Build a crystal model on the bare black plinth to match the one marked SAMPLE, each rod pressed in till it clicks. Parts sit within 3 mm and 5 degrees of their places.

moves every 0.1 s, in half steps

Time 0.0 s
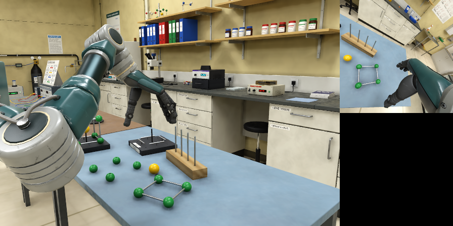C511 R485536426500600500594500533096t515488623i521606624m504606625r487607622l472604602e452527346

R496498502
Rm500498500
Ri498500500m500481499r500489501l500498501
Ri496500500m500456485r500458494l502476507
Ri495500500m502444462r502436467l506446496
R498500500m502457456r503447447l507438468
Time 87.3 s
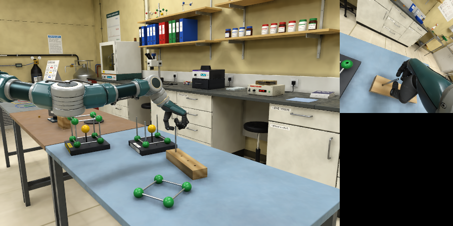C511 R506570520500600500597500523006t518532605i518562607m507544574r490540566l479539559e421524457

Rt500502499i500497499m500500499r500500499l500500499
Rt500498501i500502501m500500502r500500501l500500501
Rt500501501i500498501
Rt500503501i500497501
hold
Rt500504500i501495500
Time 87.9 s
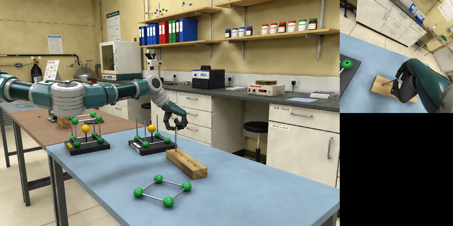C511 R506570520500600500597500523001t518535606i518558608m507544574r490540566l478539559e421524457

Rt500503500i501495500
Ri501495500
Rt500498500i500499500
Rt500500498i500498498m500500499
Rt500503497i500497497m500500497r500500497l501500498
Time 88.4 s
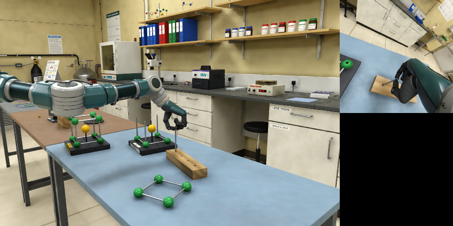C511 R506570520500600500597500523000t518535606i519554607m507544574r490540566l478539559e421524457

Rt501505497i501496497
Rt501505498i501496498m500500497r500500497l501501497
Rm500500497r500500497l501501497
R496496500t500504499m500500497
R496482500m500500497r500500497l500500498
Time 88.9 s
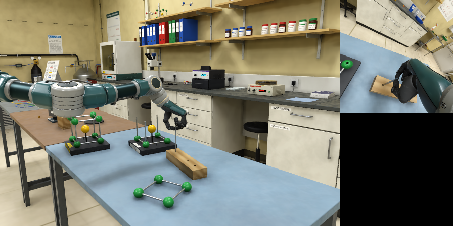C511 R506570520500600500597500523000t518537605i519554607m507544569r490540561l479540555e421524457

R496464500m500500497r500500497l500500498
R496454500
R496454504t501504498i501495498m500500497r500501497l500501498
R493452515500498500500
R487452532m500500497l500501498
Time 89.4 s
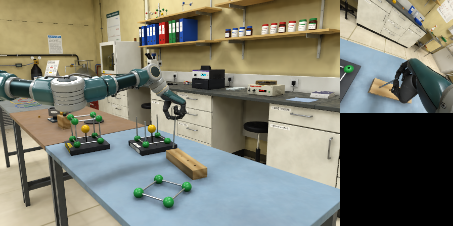C511 R505558522500600500597500524000t518537606i520553607m507544565r490541557l479541552e421520457

R480452556500498498500
R476456577500496496500t501505498m500501498r500501499l500501499
R471464589501496494500
R469474592501496494500
R471486591501496494500r499501499
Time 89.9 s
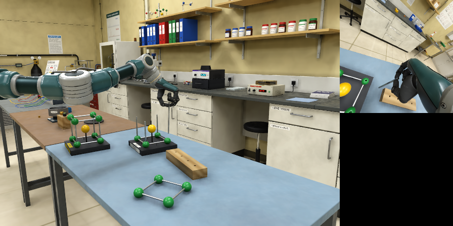C511 R499549541504600501596496527000t518537606i520553607m507545563r490542556l478542551e424517468

R473498585502496496500
R479508565502496496500
R484516540
R490520517
R495522507
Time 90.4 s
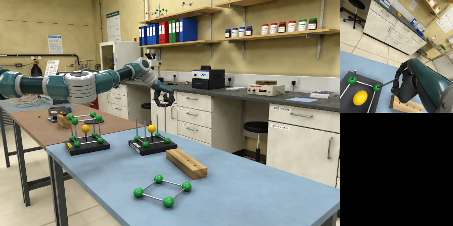C511 R495552556507600502595493529000t518537606i520553608m507545563r490542556l478542551e424518477

R496520500
R496516500
R498510500
R498508500
hold
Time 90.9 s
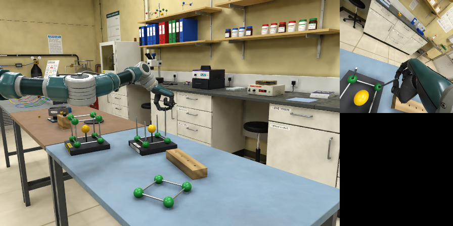C511 R495556556506600502595493529000t518537606i520553608m507545563r490542556l478542551e424520477

hold
hold
R498500500
R502502500
R502502502
R502500502
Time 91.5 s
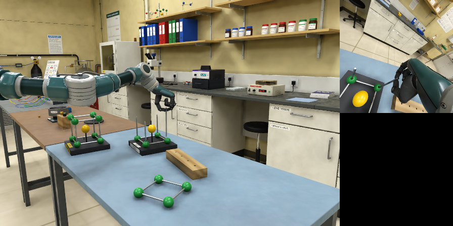C511 R496557556506600502595493529000t518537606i520553608m507545563r490542556l478542551e424520478

R502500502
R502502502
R500504502
R498504500
R496504500
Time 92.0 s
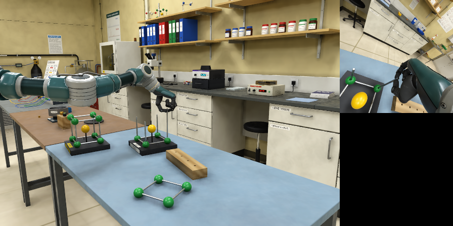C511 R497558557506600502595493529000t518537606i520553608m507545563r490542556l478542551e424520479

R496506500
R496508500
R496506500
R496502500
hold
hold
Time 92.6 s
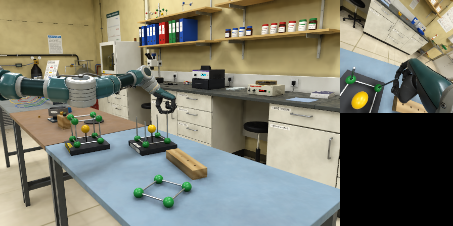C511 R497560557506600502595493529000t518537606i520553608m507545563r490542556l478542551e424521478

R496508502
R496518502
R496522502
R496520500
R496518500
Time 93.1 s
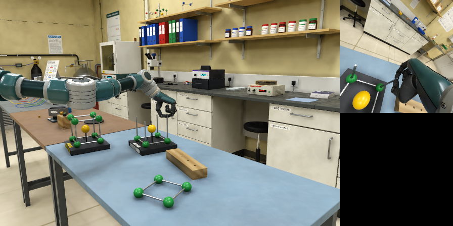C511 R497564557506600502595493529000t518537606i520553608m507545563r490542556l478542551e424523479

R496516500
R496508500
hold
R498498500
hold
R496500500t502506498i500494497r500501500
R496506502t502507497i500493496
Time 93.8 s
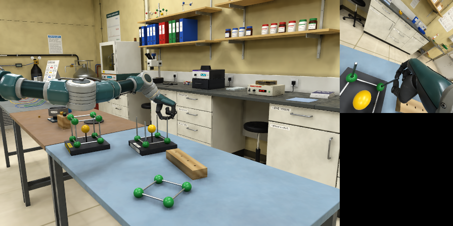C511 R497567557506600502595493529000t518537606i520553608m507545563r490543556l478542551e424524478

R496514502i501493496
R494518505
R494516503
R496508502
R496506500
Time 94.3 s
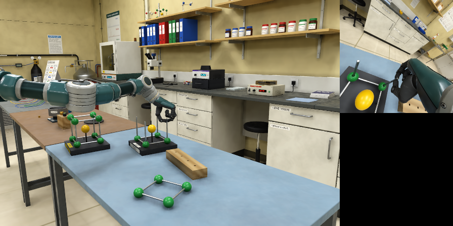C511 R497570557507600503595493529000t519537606i520553607m507545563r490543556l478542551e423526479

hold
hold
R496498500
R496492500
R498490500
hold
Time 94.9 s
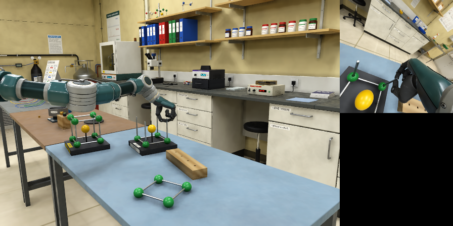C511 R497570557506600502595493529000t519537606i520553608m507545563r490543556l478542551e423525479

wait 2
Rt501506497i501495497
Rt500502499i500498499
R496494502500498500500t500499500i500501500
Rt500499500i500501500
Rt500498499i500502499
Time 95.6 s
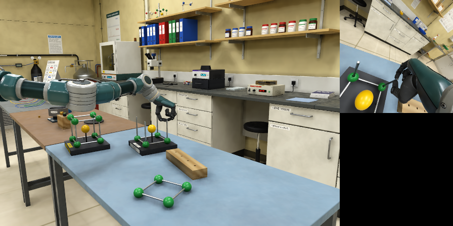C511 R497569558506600502595493530000t519535607i520554608m507545563r490543556l478542551e423525479

R496496498t500498500i500503500
R496482496500502500500t500494501i499507500m500499502r500499501l500499501
R497464492500504500500t499490501i498512500m500499506r500500503l500500503
R496460480500506500500t499493501m500498507r500498506l501498505
R494468460500510500500t499497499m500499507r500499503l500499503
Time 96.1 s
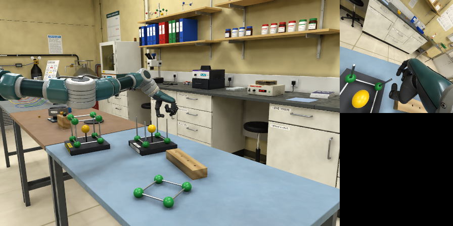C511 R497562555507600502596493527014t518526608i518566608m507543569r490542560l478541555e424522477

R495482434500514500500i499502500m499500506r500497504l501498505
R495492414500520500500r500498504
R494502404500522502500l501499503
R494510402500524502500m500500501l500500502
R494516400498524502500r500501501
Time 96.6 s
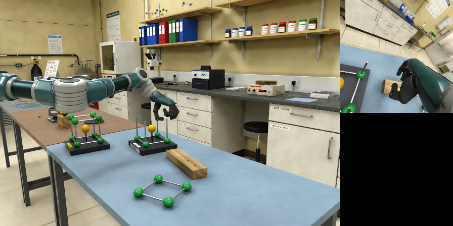C511 R496563530506600501600494507014t518527606i517567608m506543574r490539565l478539559e422522460

R494518400498522502500r500501501
R494522402500522500500r500501501
R494524402500524500500
R494524402500524502500
R494526402498522502500
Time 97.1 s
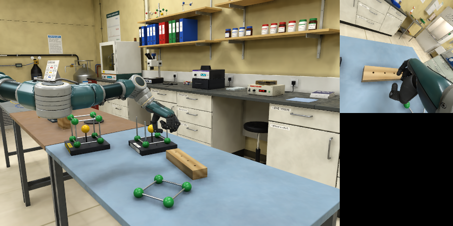C511 R496569506506600500599495488014t518527606i517567608m506543574r490540566l478539560e416523442

R494528402498522502500
R494528402500524500500
R494528402500524500500
R494528404500522500500
R496530404500522502500
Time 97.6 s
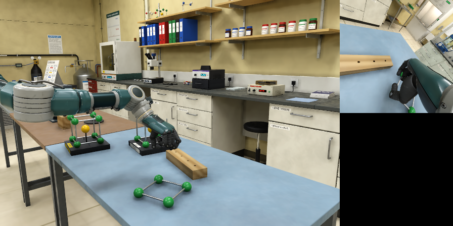C511 R495577479505600499594495467014t518527606i517567608m506543574r490540566l478539560e408522429

R496532404500522502500
R494532406498522500500
R493530410498522500500
R494522426500518500500
R495516448500512500500
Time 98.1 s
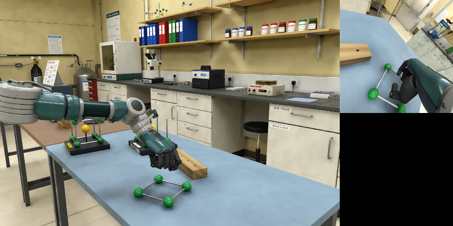C511 R495586453503600499585496448014t518527606i517567608m506543574r490540566l478539560e402522422

R495508474
R497502494
hold
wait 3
Rt500499501i500503501m500501501
Rt500488511i499516507m500503511r500499505l501499501
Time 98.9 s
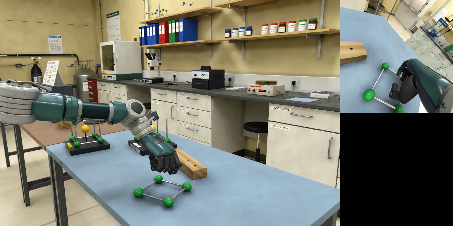C511 R495587451503600498585496447014t518526607i517568608m506543574r490540566l478539560e402522421

Rt500468515i500537508m498527535r498509529l501500515
Rt498449506i502550501m497565539r495545548l497521540
Rt496450491i505542494m498580523r496577538l490561540
Ri504525491m500559502r498581510l489584509
Rt499485490i503513494m501527493r501546495l491565487
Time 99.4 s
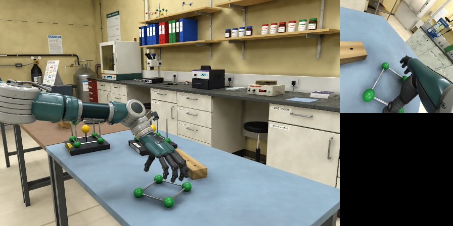C511 R495587451503600498585496447096t514471613i520624610m503620614r485608615l470593605e402522421

Rt501494495i501506497m501511495r502521491l499528483
R496498500t501497497m500506497r502508495l501508491
R496510500500502500500t500506505i500495505m500498504r501498503l504499502
R498532500i500490509m500495505r501496504l502499501
R498546502t500510507i500494505r500495504l502494506
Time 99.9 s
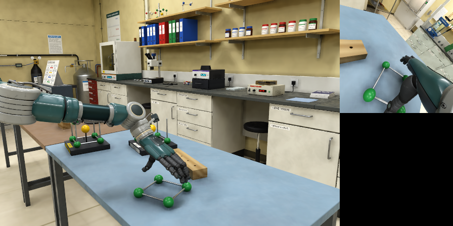C511 R494588451503600498584496446096t515466610i521627609m504628611r487627608l470622587e402523422

R498544502t500504502i500494504m500494504r500495504l501498503
R496534500i500497502
R496524500m500496503l500499502
R496516500t500501501
R498508500
